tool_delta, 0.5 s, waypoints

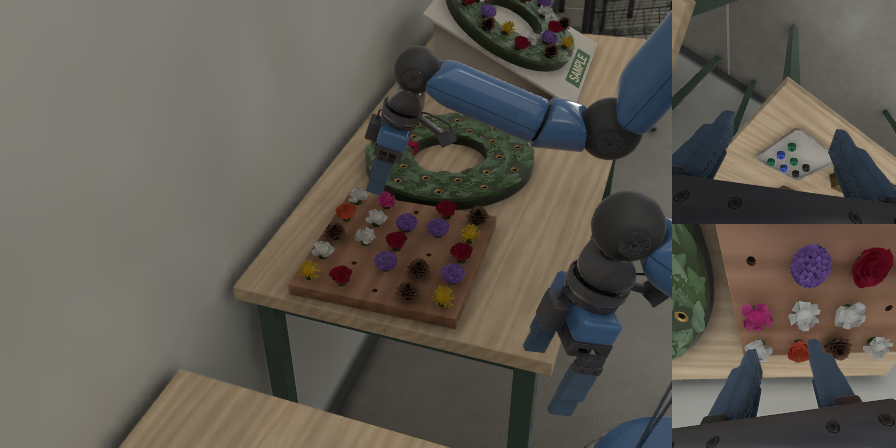R 20 767 1202, -32 95 6, -18 0 -98, 47. L 209 730 682, -30 95 -2, 8 0 -100, 94. Base. Camera 1618, -4 58 81, 100 7 0

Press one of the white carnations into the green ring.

R461460537505498514500 L500500500 B500500500
